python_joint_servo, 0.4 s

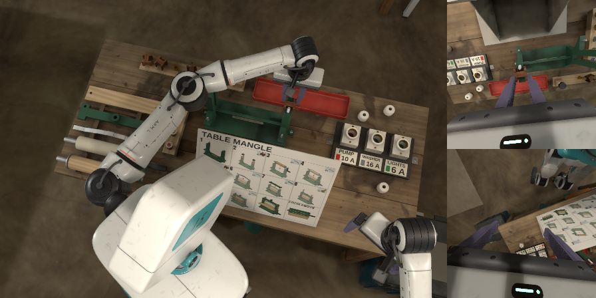R joints 126 60 -96 103 -65 111 -133, 393 -310 1150, 0 0 -100, 0 100 0, 128. L joints 99 8 -91 41 -84 97 -117, 614 120 1017, -1 -1 -100, -50 87 0, 33. Torso joints 369. Base. Camera 94 -146 2214, 21 24 -95, 70 -71 -3
right.servo_j([2.206, 1.046, -1.667, 1.799, -1.143, 1.934, -2.324])
right.gripper.move(0.128)
left.servo_j([1.721, 0.145, -1.588, 0.712, -1.462, 1.692, -2.045])
left.gripper.move(0.033)
torso.move(0.369)
base.move(0.000, 0.000, 0.000)

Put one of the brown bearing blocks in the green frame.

left.servo_j([1.640, 0.170, -1.609, 0.766, -1.489, 1.608, -2.021])
left.gripper.move(0.000)
